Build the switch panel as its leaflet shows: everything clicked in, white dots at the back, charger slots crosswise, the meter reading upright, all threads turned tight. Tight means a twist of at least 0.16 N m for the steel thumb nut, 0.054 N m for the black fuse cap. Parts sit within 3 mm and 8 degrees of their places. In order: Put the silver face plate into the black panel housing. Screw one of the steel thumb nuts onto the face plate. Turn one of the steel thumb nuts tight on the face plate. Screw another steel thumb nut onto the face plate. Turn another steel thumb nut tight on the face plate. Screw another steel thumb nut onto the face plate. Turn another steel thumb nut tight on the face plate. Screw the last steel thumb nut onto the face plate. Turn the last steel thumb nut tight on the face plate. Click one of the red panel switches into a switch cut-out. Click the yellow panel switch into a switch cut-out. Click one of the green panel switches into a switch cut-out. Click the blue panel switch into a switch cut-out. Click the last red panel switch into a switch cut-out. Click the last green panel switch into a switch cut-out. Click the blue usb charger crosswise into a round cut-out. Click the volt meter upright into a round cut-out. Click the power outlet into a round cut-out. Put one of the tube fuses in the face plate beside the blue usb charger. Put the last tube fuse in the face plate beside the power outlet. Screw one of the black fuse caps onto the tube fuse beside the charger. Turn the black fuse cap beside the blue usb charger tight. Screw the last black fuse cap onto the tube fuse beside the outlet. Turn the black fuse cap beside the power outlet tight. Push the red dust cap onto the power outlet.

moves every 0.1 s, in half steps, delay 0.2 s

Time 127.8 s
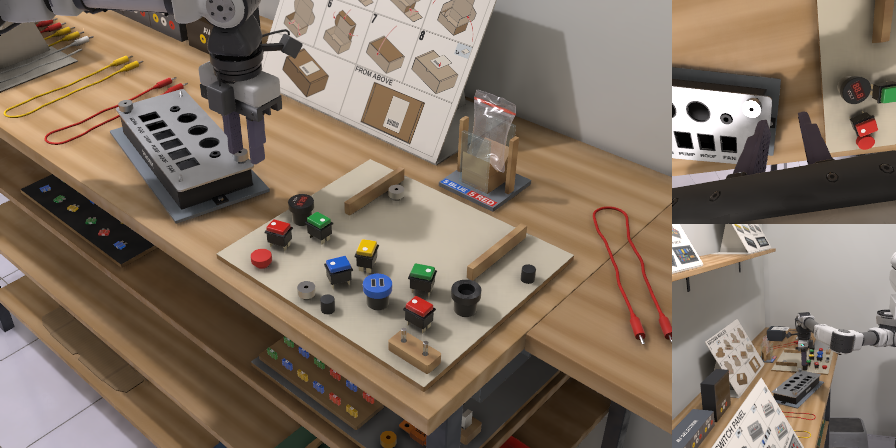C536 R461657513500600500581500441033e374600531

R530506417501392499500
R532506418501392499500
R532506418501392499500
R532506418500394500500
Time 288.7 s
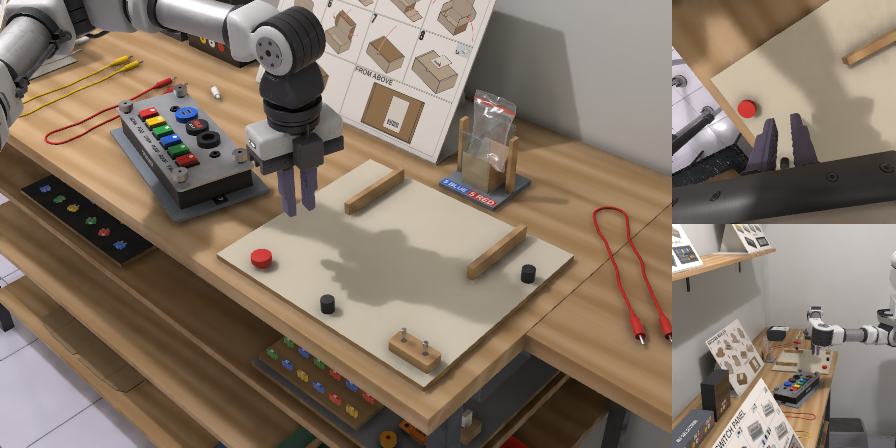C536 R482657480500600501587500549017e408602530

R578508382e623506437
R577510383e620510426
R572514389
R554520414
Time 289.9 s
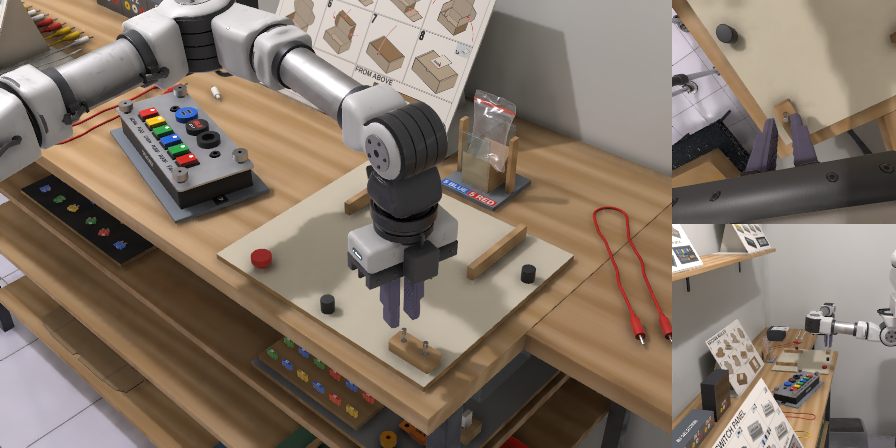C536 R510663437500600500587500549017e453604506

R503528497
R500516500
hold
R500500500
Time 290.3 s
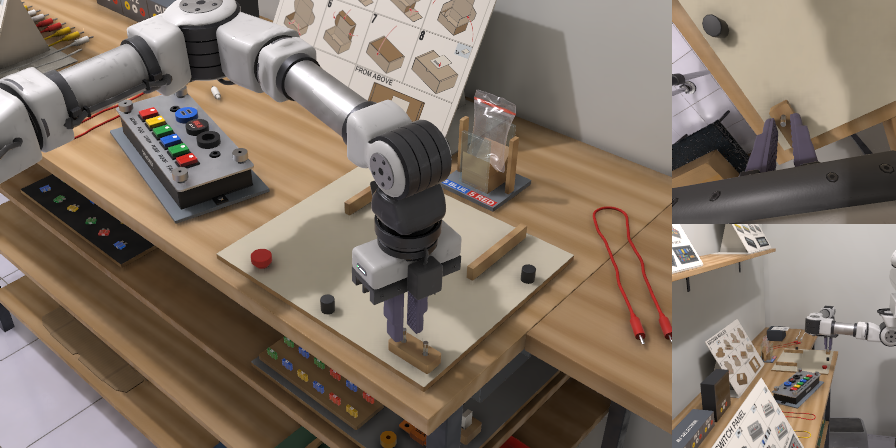C536 R511669436500600500587500549017e454607505

hold
hold
R500500500500500500490
hold
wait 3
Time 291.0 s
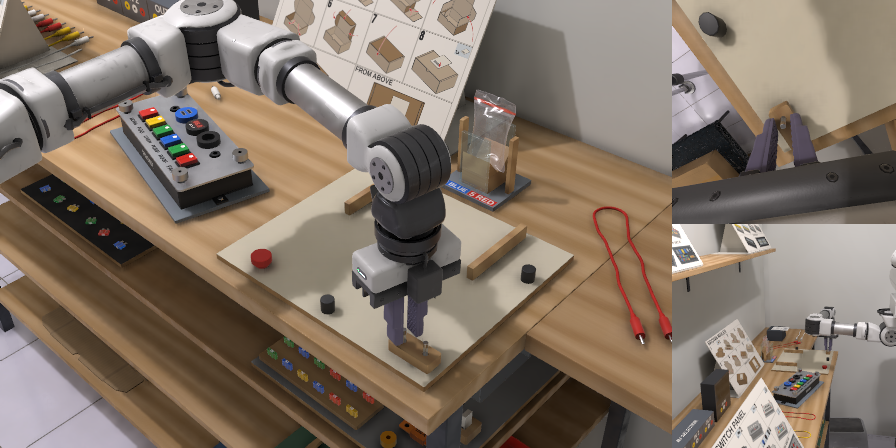C536 R511669436500600500587500549017e454607505

hold
R500492500
R500476500
R497456503
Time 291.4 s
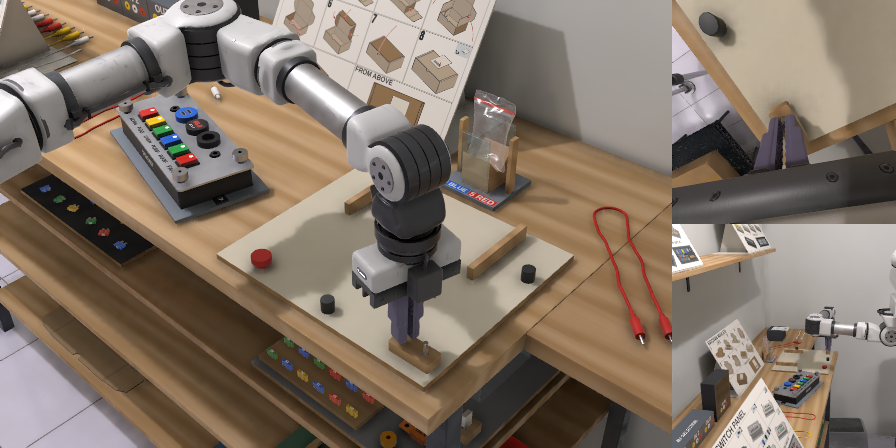C536 R511669436500600500587500549006e454607505

R495442506
R483440528
R464446557
R444460587
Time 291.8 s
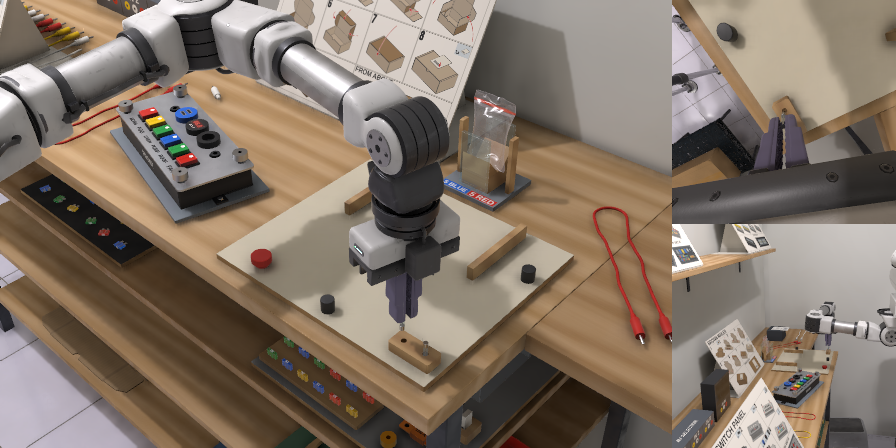C536 R510660437500600500587500549006e453603505

R431474605
R426486614
R424492615e382512566
R424496618e378514556
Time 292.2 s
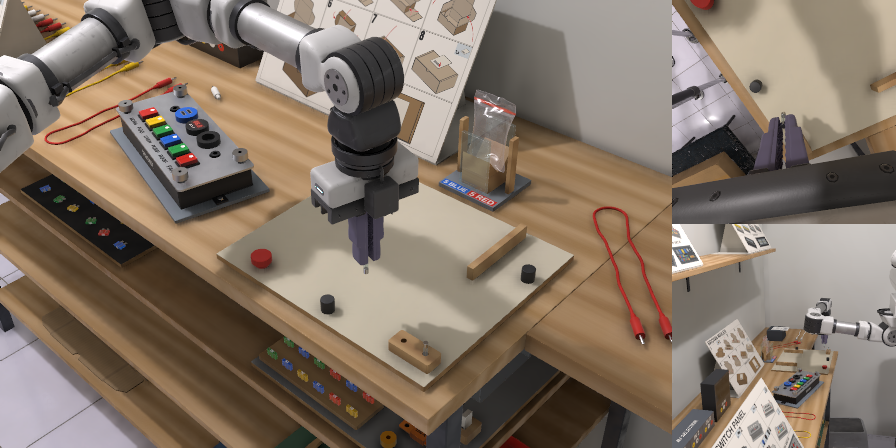C536 R499653454501600500587500549006e439599517

R424498618e372514548
R424496618
R423496617
R423496617
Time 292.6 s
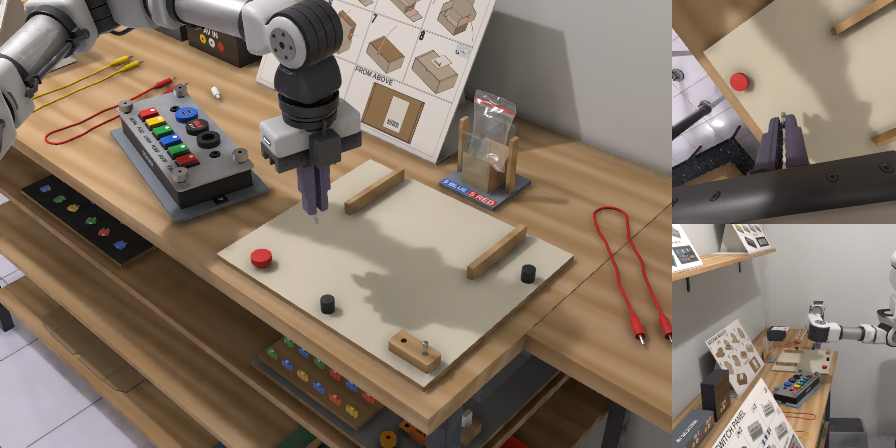C536 R483652478501600500587499549006e414601529

R424496615499500501500
R426496616
R424496618
R424498618
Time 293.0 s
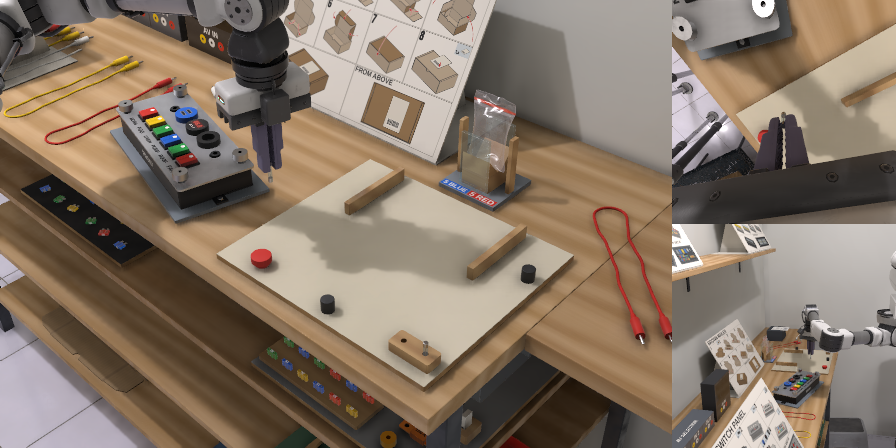C536 R468651501501600500587500549006e388603533

R426496616e403482479
R426496616e414476475
R424494618
R423496617
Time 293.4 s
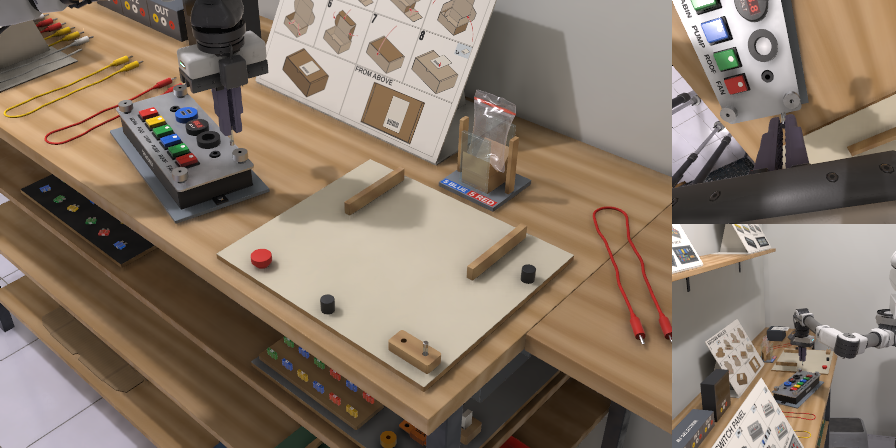C536 R453650525500600500587500549006e366604530

R426498616
R426500614
R428504611
R439510593
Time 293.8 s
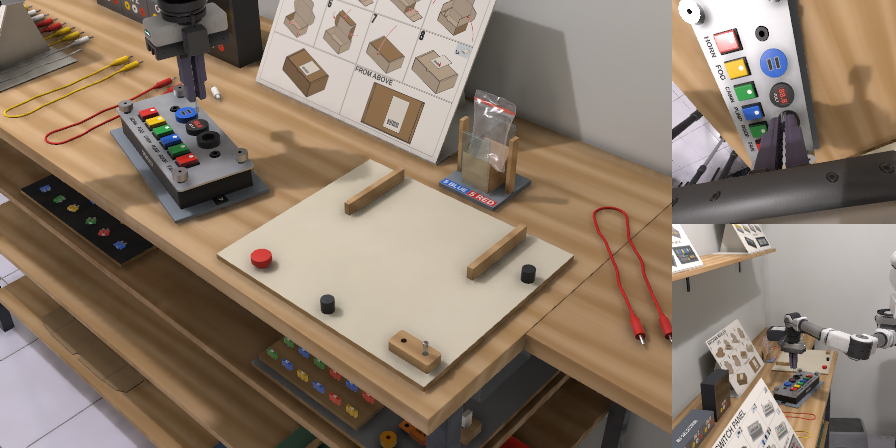C536 R438649548500600500587500549006e353603525

R458518567
R479518535
R492510514
hold
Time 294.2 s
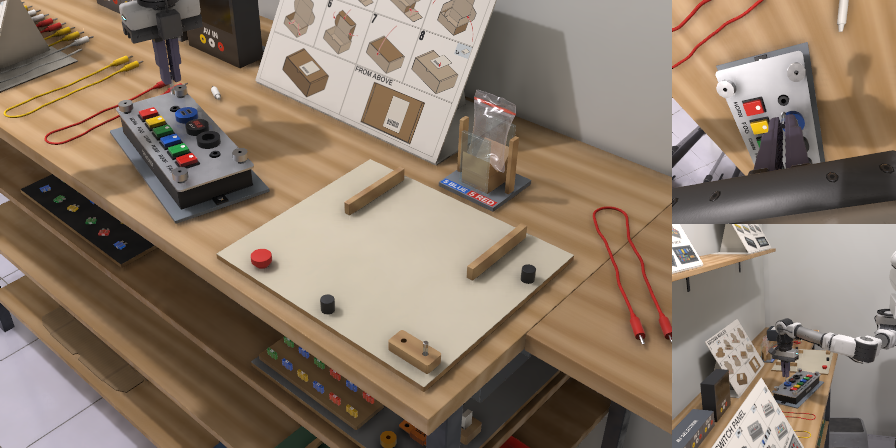C536 R426652565500600500587500549006e348604523

hold
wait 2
R501512499
R504522498
R504528498
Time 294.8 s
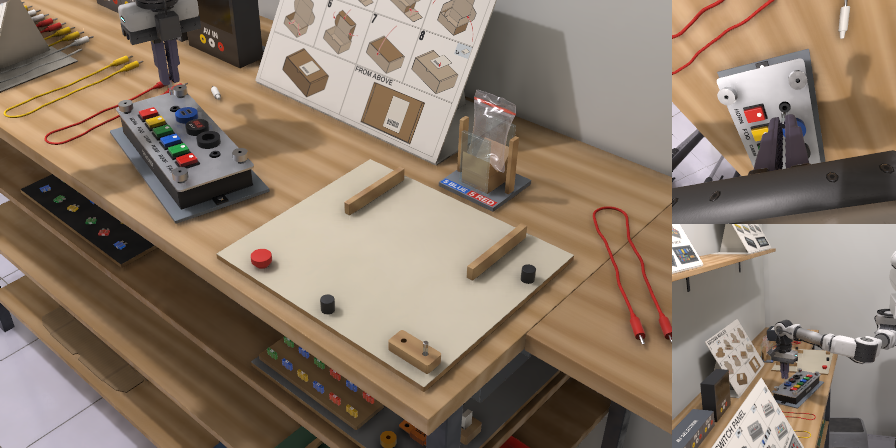C536 R426653566500600500587500549006e348605523

R503524497
R501520499
R500514500
hold
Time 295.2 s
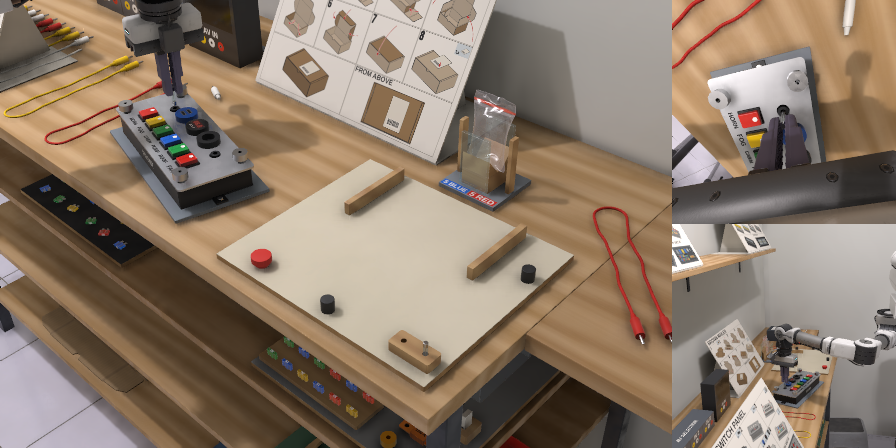C536 R427658565500600500587500549006e348607524

hold
hold
R500510500
R500518500
R500524500
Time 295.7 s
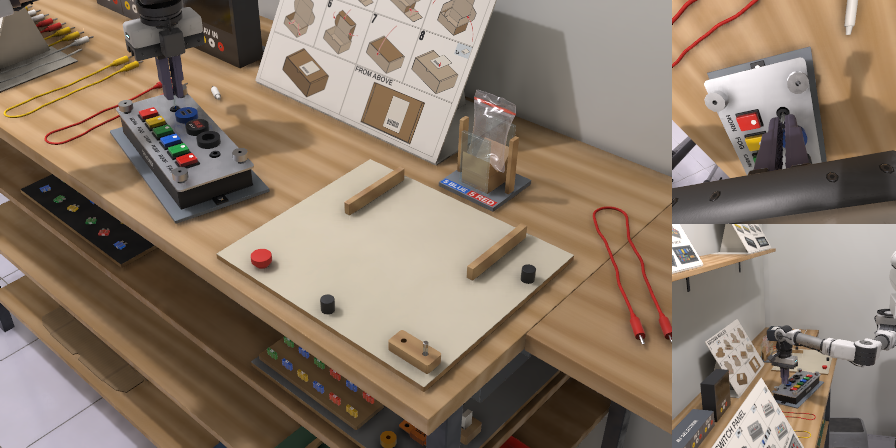C536 R427659565500600500587500549006e348608523

R499522501
hold
R500504500
hold
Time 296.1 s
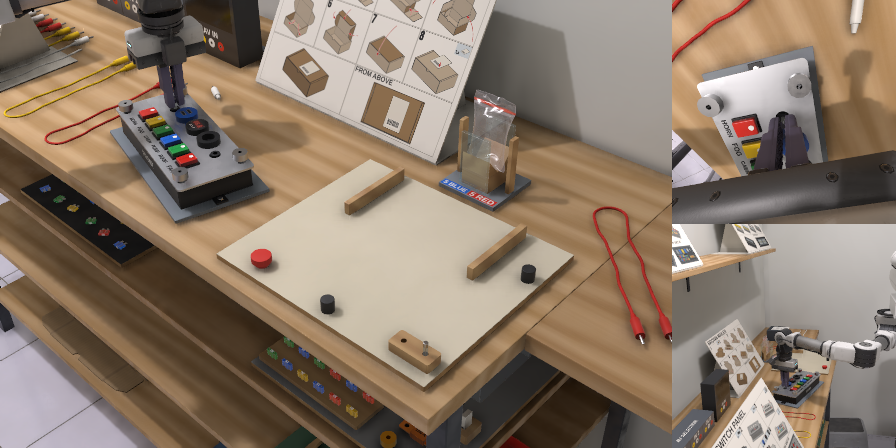C536 R427663565500600500587500549006e348610523

R500500500
hold
R500500500500500500510
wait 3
R501490499
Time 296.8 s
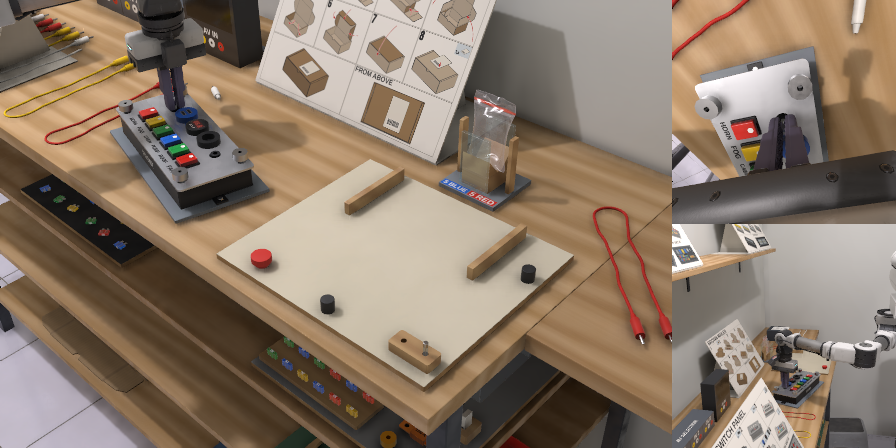C536 R427664565500600500587500549011e348610523

R504472493
R519460471
R541462437
R563476408
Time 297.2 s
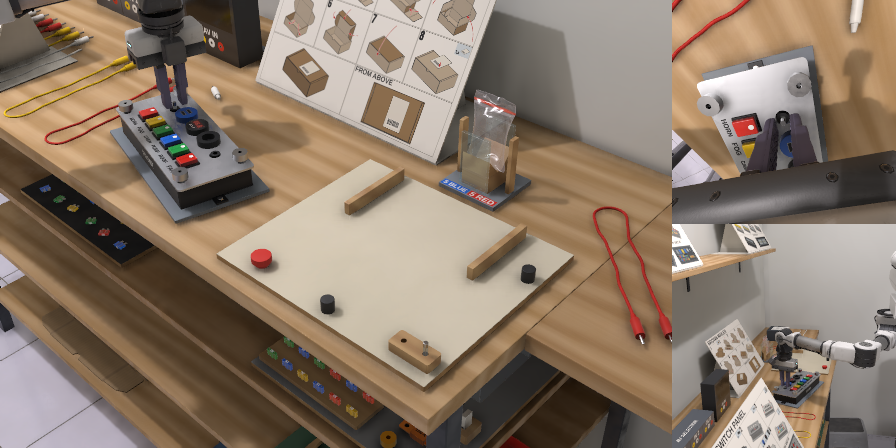C536 R427662565500600500587500549016e348609523

R573488391e535498516
R578496382
R578502379
R580504381
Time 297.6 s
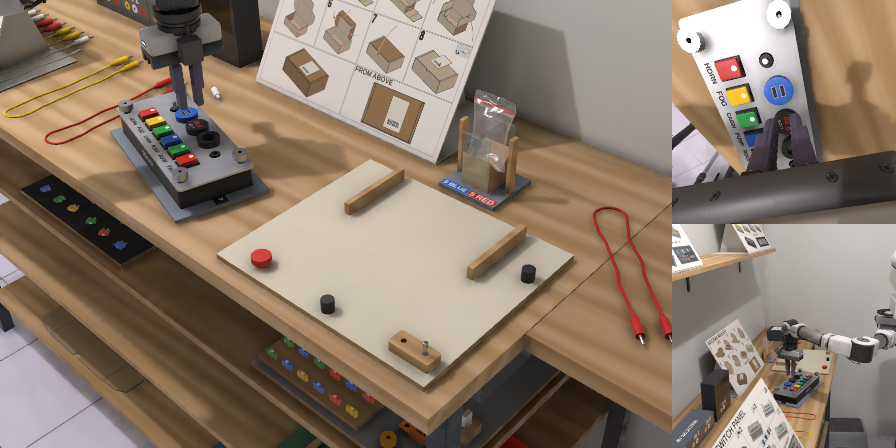C536 R438656549500600501587500549016e352606525

R580506381
R580506381
R578504379
R578504382
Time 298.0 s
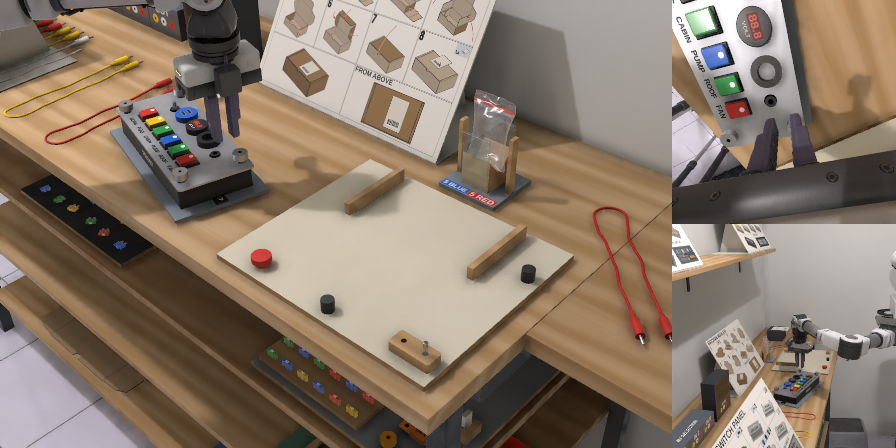C536 R454656525500600501587500549016e365605530

R578504382e614498509
R578504382500500500500e623500502
R580504381
R580504381
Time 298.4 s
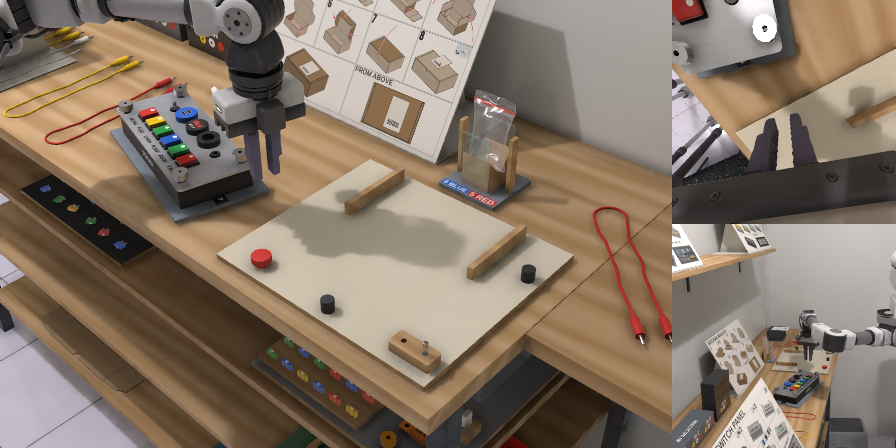C536 R469657501500600500587500549016e386603533

R578506379
R580506381
R578504382
R580504381500500497500
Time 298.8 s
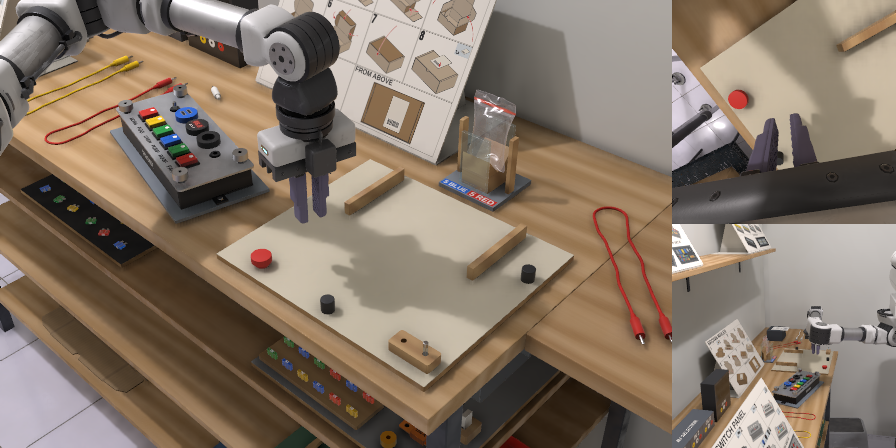C536 R485658477499600500587501549016e413602529

R580506381
R578508382
R576510385
R564514404
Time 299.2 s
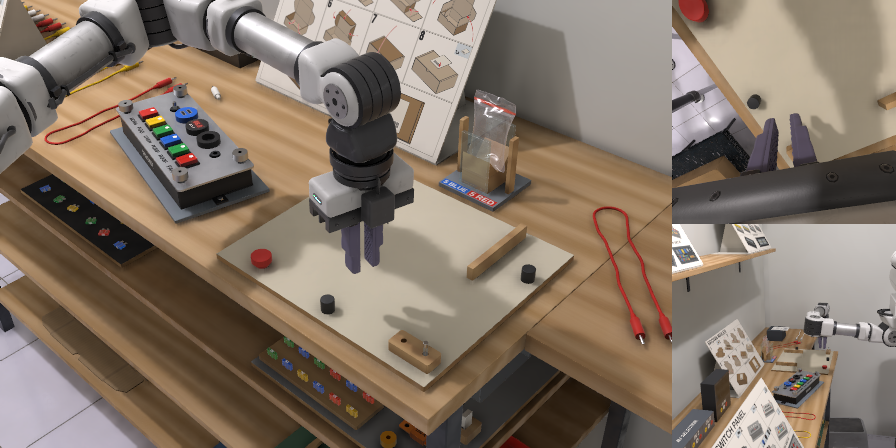C536 R501659453500600500587500549016e439601517

R547520431
R527518462
hold
hold
